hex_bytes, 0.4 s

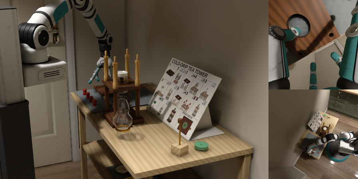R -171 652 2155, 0 100 0, -39 0 92, 98, tips 0 -57 147, 112 -36 130, 34 46 147, -34 46 147, -111 -36 131. Base. Camera 715, 0 31 95, 100 0 0

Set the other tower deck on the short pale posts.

80B7F484880080080070E8008487FC7F280980F7C77C28028377BD8008077F27FC800800800
